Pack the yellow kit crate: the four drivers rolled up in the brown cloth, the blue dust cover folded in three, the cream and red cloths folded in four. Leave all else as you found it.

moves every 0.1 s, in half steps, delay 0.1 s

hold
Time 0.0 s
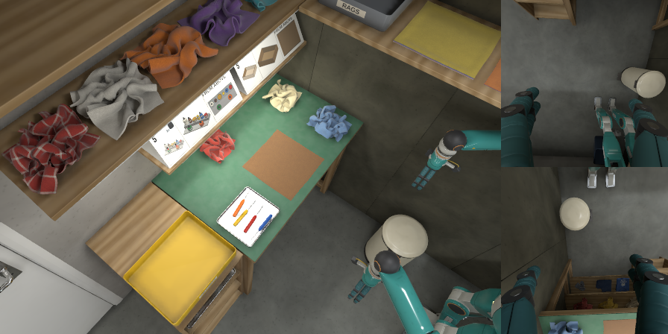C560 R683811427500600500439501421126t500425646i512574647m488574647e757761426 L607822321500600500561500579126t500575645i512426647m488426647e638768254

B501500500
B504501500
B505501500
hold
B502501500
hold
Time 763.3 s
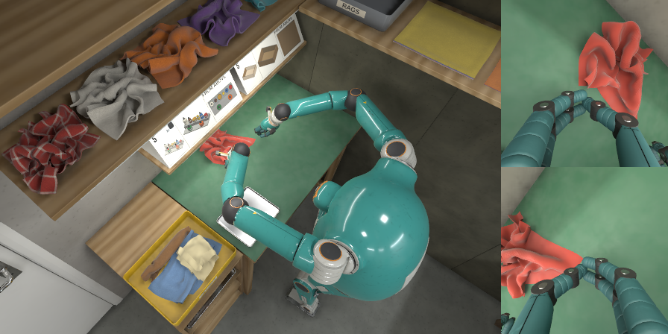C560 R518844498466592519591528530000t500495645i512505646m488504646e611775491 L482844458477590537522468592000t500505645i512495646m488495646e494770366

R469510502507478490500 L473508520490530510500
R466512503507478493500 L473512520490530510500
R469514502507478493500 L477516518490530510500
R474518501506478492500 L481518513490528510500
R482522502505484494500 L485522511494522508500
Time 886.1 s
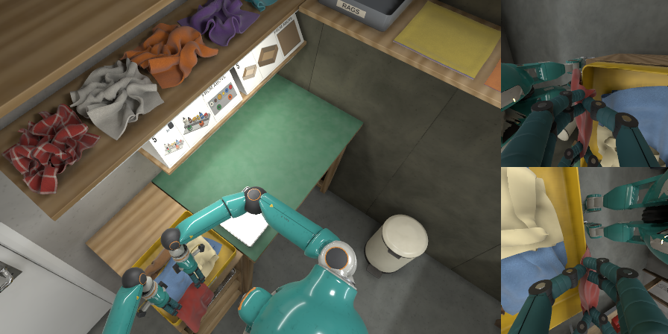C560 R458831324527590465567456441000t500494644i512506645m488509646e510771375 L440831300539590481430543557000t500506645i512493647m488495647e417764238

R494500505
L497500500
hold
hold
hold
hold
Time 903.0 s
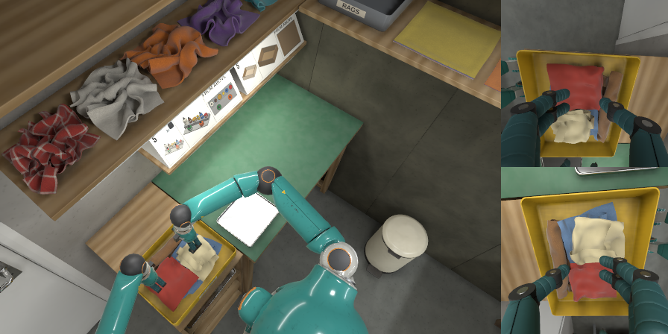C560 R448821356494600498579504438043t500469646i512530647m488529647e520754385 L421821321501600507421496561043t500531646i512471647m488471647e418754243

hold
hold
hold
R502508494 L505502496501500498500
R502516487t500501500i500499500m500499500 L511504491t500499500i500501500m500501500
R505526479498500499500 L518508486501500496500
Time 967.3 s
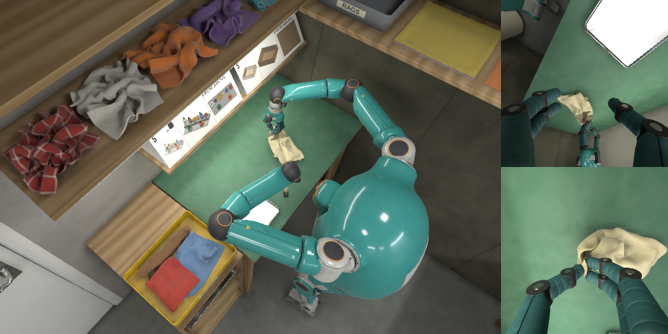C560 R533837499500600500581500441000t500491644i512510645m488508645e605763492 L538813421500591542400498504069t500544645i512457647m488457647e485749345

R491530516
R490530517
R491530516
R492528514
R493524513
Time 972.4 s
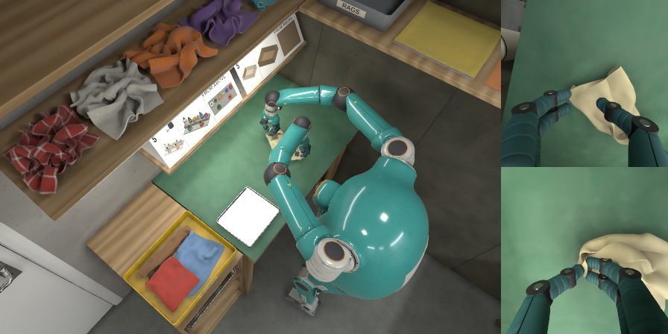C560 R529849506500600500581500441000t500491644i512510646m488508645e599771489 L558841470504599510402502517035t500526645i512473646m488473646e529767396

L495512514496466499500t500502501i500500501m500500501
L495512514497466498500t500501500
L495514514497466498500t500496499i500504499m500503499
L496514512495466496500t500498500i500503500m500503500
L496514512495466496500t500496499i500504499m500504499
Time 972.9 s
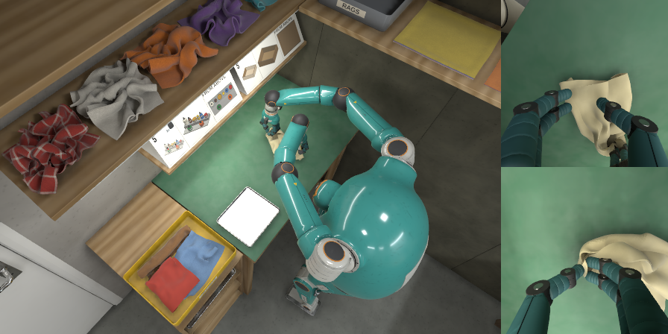C560 R529849506500600500581500441000t500491644i512510646m488508645e599771489 L556844474503600507401504485034t500526645i512474647m488474647e536770399

L495512511497466498500t500500501i500501500m500502500
L496510509497472500500t500496499i500503499m500503499
L498508506497480500500t500501501i500500501m500500501
hold
Li500499501m500499501
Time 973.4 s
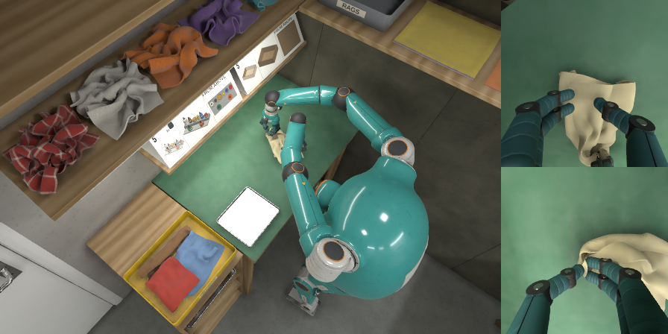C560 R529849506500600500581500441000t500491644i512510646m488508645e599771489 L555847476503600504409504458027t500522645i512478646m488478646e545773401

hold
L499500502
hold
hold
L500506500501498498500
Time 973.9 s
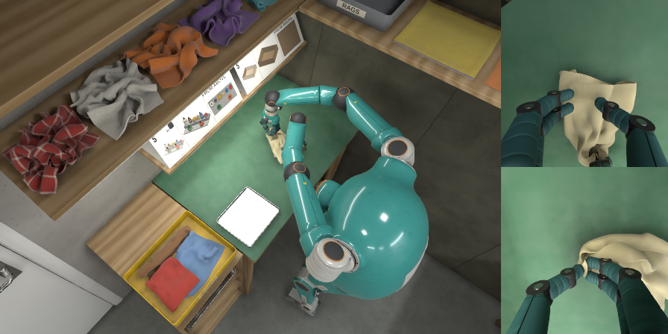C560 R529849506500600500581500441000t500491644i512510646m488508645e599771489 L555847476503600504410504458030t500524646i512477647m488477647e546773401

L498512499
L498514499500498497500
L498514499
L501514498500500497500
L498514499501498498500
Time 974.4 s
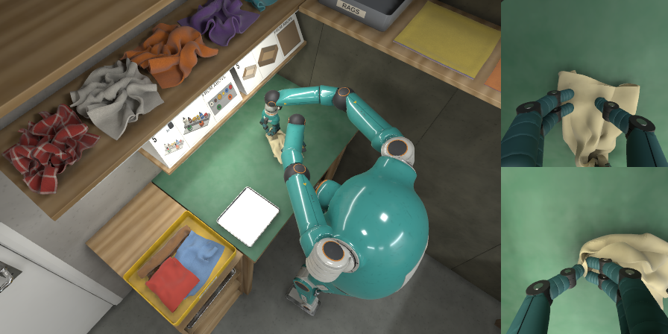C560 R529849506500600500581500441000t500491644i512510646m488508645e599771489 L555850476505600504410506456030t500524646i512477647m488477647e547775401

L500508500501498498500
Lt500501500
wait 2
L500502500
hold
L500504500t500501500
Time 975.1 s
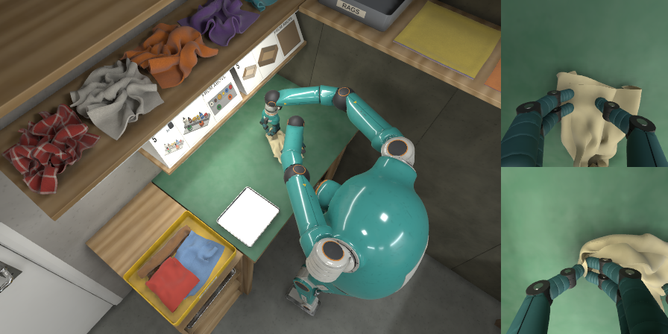C560 R529849506500600500581500441000t500491644i512510646m488508645e599771489 L555852476506600505411507456030t500524645i512477647m488477647e547776401

L500504500
hold
L500502500
hold
L500504500
Lt500502500
hold
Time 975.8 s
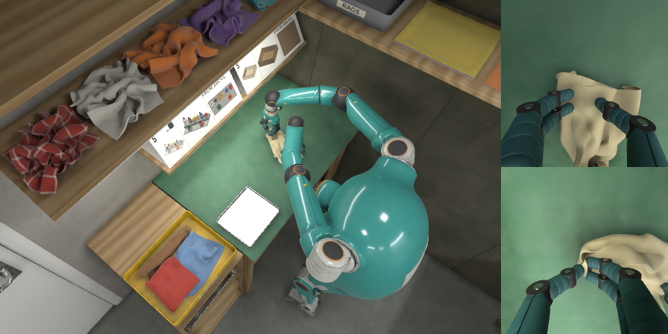C560 R529849506500600500581500441000t500491644i512510646m488508645e599771489 L555853476506600505411507456030t500524645i512477647m488477647e547777401

Lt500498500i500503499m500503499
L502502501t500494498i500506498m500506498
L503502502t500490497i500509497m500509497
Lt500490497i500508498m500508498
L502500501i500506499
Lt500495499i500504499m500504499e509494501
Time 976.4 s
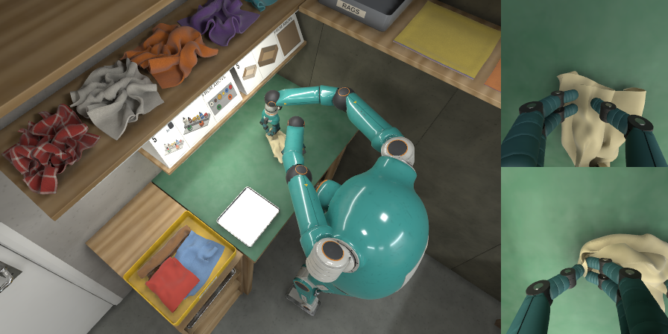C560 R529849506500600500581500441000t500491644i512510646m488508645e599771489 L555853476506600505411507456015t500516643i512484645m488484645e549777401

Lt500500501i500501501m500501501
Lt500502502m500500501
L503502500t500503502i500499501m500499501e505494504
Li500499501m500499501
Lt500502501
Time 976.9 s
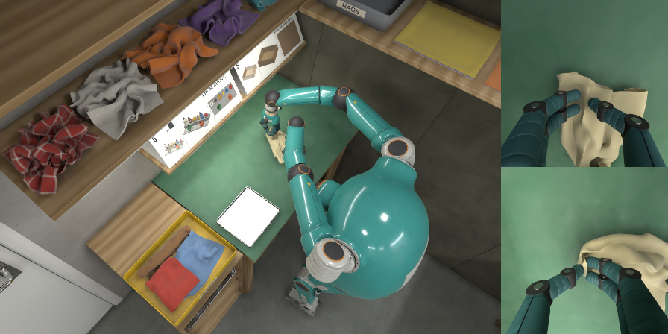C560 R529849506500600500581500441000t500491644i512510646m488508645e599771489 L556853476506600505411507456010t500514643i512487645m488487645e550776401

Lm500499501
Lt500502501i500499501
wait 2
L500500500502500501500t500497499i500502499m500502499
L500498500503500502500t500494498i500505498m500505498
L497494500505500506500t500496499i500503499m500503499
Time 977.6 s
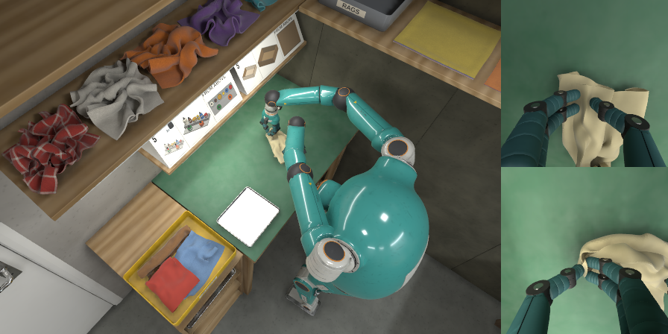C560 R529849506500600500581500441000t500491644i512510646m488508645e599771489 L556853476505600505411507456012t500515644i512486646m488486646e549775401

L498492499507500507500t500501500i500499500m500499500
L497494498510500507500t500508502i500492502m500492502e465466497
L495496496510500507500t500506502i500494502m500494502
L494498495509500509500t500510501i500490501m500490501
L493500493507500507500t500503500i500497500m500497500
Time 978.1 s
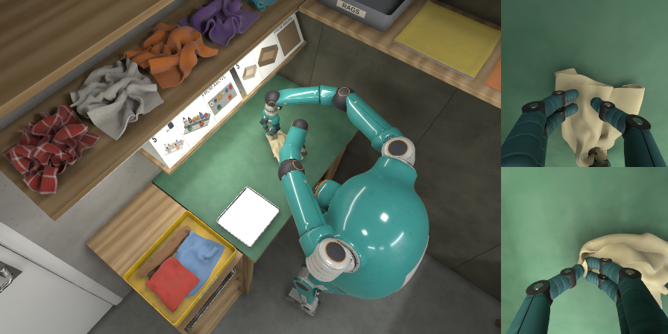C560 R529849506500600500581501441000t500491644i512510646m488508645e599770489 L555852476498599513410504456018t500518645i512483647m488483646e541768400

L494500495506500505500t500506500i500494500m500494500
L497504498505500504500
L498508499503500502500
L500508500
Lt500502501
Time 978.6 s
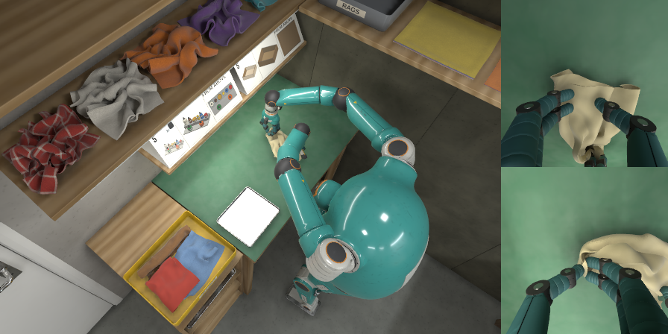C560 R529849506500600500581500441000t500491644i512510646m488508645e599771488 L554852475494598518410503456029t500523645i512477647m488476647e537764400

Lt500503501
hold
Lt500504501i500498500
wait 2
Lt500504501
hold
L500502500t500503501
L500504500
Lt500502501
hold
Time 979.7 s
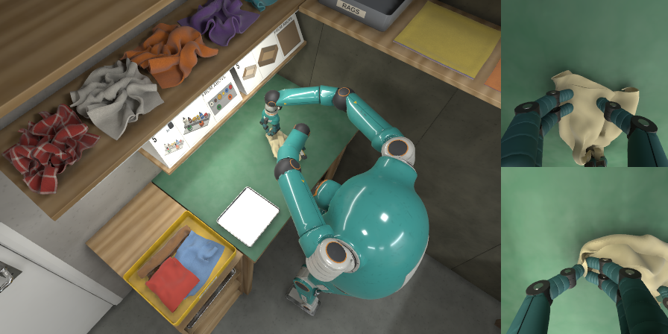C560 R529849506500600500581500441000t500491644i512510646m488508645e599771488 L554853475494598518410503456033t500526646i512476646m488476647e537765400

hold
L499502502t500501500
L499504502
Lt500499500
L502502501t500494498i500503499m500504499
L503502502t500490497i500506498m500507498
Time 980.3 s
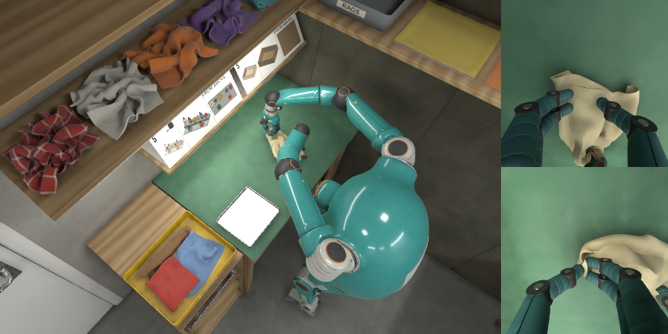C560 R529849506500600500581500441000t500491644i512510646m488508645e599771488 L554853475494598518410503456033t500526646i512476646m488476647e537765400

L505502504t500488496i500508498m500508498
L505502504m500507498
L503502502t500494498i500506499m500505499
L503502502t500496500i500505500m500504500
L503502502t500497500m500504500
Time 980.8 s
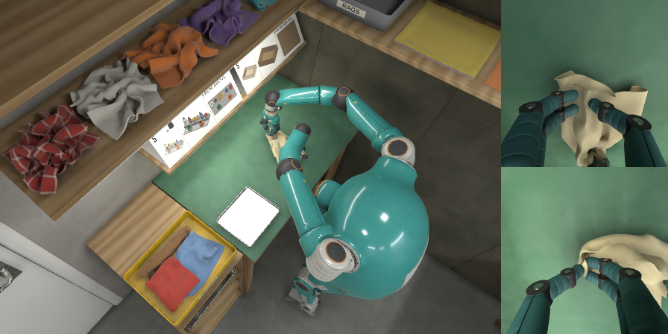C560 R529849506500600500581500441000t500491644i512510646m488508645e599771488 L555854476494598518410503456012t500514642i512484644m488485644e539766400

L503502502t500497500i500504500
L505502504t500496499i500504499m500504499
Li500504499
L503502500t500497500m500503500
L500502500i500503500m500503500
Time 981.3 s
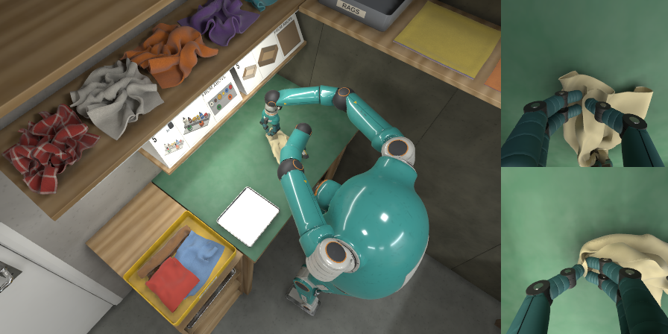C560 R529849506500600500581500441000t500491644i512510646m488508645e599771488 L556854477494598518410503456002t500509641i512489644m488489644e540767400

Lt500498500
Lt500497500i500503500m500503500
Lt500498500
Lt500499500i500501500m500501500
Lt500501501i500500501
Lt500502501m500499500
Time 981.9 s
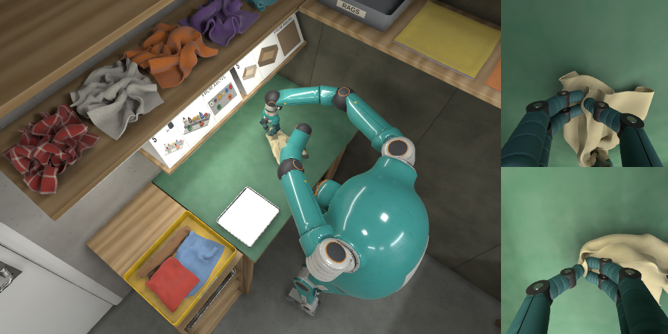C560 R529849506500600500581500441000t500491644i512510646m488508645e599771488 L556854477494598518410503456000t500508642i512491644m488492645e540767400

L500498500t500503502i500498501m500498501
L501496498t500503502i500498501
L501496498t500500501i500500501m500500501
Lt500498499i500502500m500502500
Lt500497499
Lt500497499i500503499m500503499
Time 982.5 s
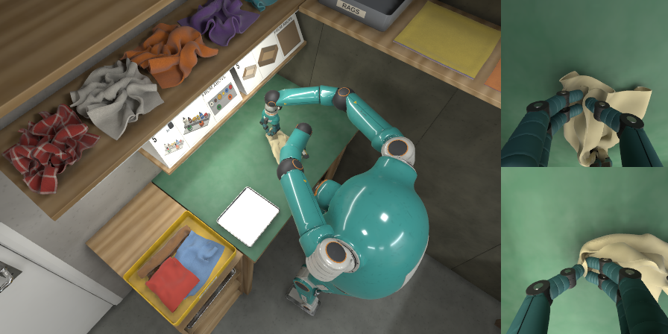C560 R529849506500600500581500441000t500491644i512510646m488508645e599771488 L556853476494598518410503456002t500509644i512490646m488491646e540766400

hold
L500500500
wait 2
Lt500493497i500506498m500505498
Lt500487494i500511496m500510496
Lt500486493i500512495m500511495
Lt500486493m500511495
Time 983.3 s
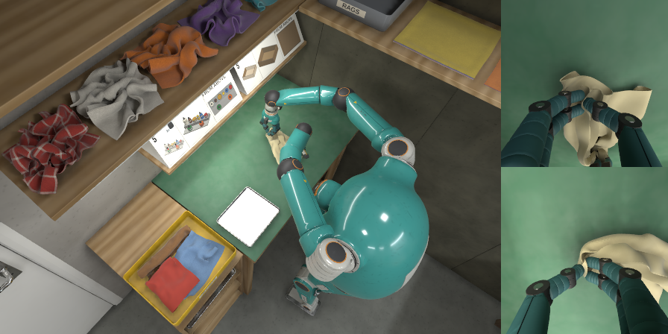C560 R529849506500600500581500441000t500491644i512510646m488508645e599771488 L556853476494598518410503456000t500506643i512493645m488494645e540766400

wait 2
L500496500
R500498500500498500500 L501490498i500512495
R501494498500496500500 L502482494
R501490498 L503478490498500499500
R503488500500496500500 L499478487
R503488500 L499480487
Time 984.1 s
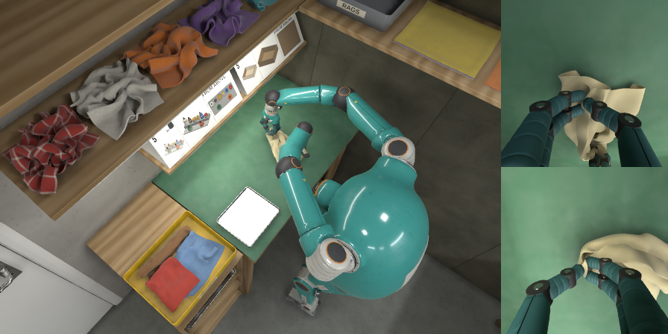C560 R529848506500600500582500443000t500491644i512510646m488508645e599770489 L556850475495598518410503456000t500506643i512493645m488494645e538762400

R503490500498496499500 L499480487498500499500
R501490498 L501480486
R501488498500496500500 L499480484497504498500
R503488500500494500500 L499482484497508498500
R504488498500494500500 L498484482496508499500
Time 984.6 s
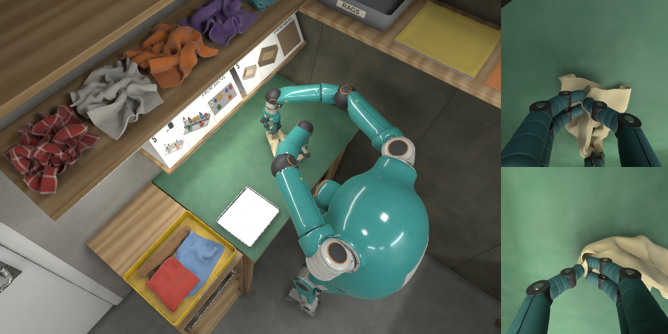C560 R530845505500600500584500446000t500491644i512510646m488508645e600768489 L556844471496599516410503457000t500506643i512493645m488494645e533756398

R504488498500496500500 L498484482496508499500
R503488500500496500500 L496484482498506499500
R501488498500496500500 L497486480498506499500
R501488498500496500500 L497486480497506500500
R504488498500496500500 L498486479496506499500
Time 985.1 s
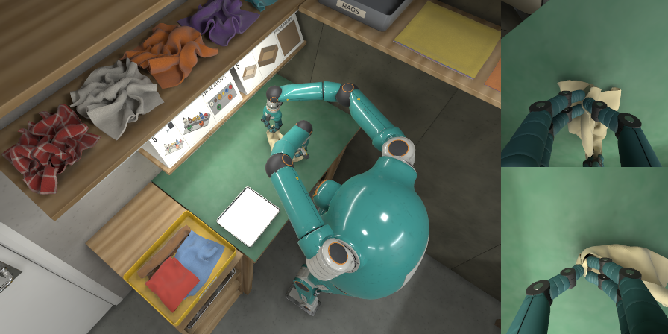C560 R531842505500600500586500449000t500491644i512510646m488508645e602766490 L555840466498599514407503464000t500506643i512493645m488494645e529751396

R506490499500496500500 L497486480497504498500
R504488501 L497486480498504499500
R503488500500496500500 L498486479498506499500
R502488501 L498486479
R502490501 L498490482497504500500m500511495
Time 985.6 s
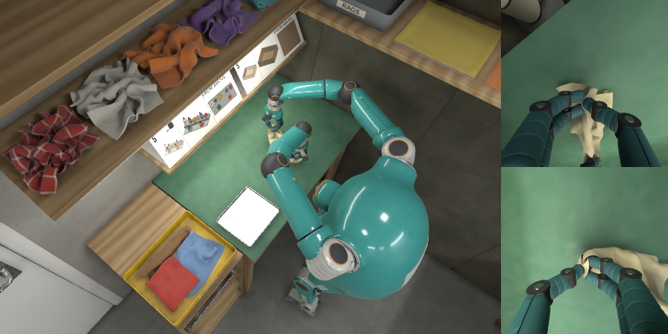C560 R532838504500600500588500452001t500492644i512512647m488507645e603764491 L555836461499599513405503468000t500506643i512493645m488494645e524747393

R500492503500498500500 L501494486
Ri500485494
L501500496498500499500
hold
hold
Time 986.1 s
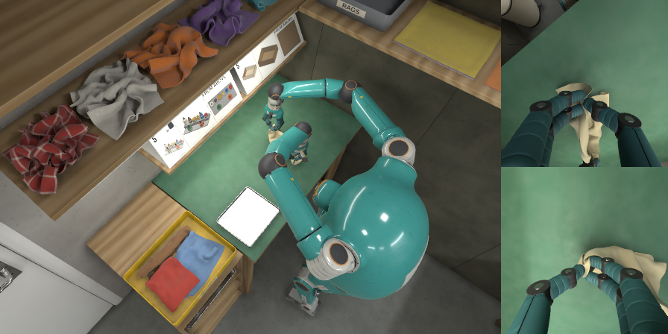C560 R532837504500600499588499453001t500492644i512513647m488507645e604764491 L554834459499599512405503470000t500506643i512493645m488493645e523745392

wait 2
R499502504503498500500t500513494 L501502498
R500504503t500509496i500488495m500494498 L500502500498500499500
R500504503503498502500t500499500i500495498m500502501 L502502501
R502504504t500494501i500500499m500506502 L500502503498500499500
R502504504t500492501i500501499m500508501 L500502503
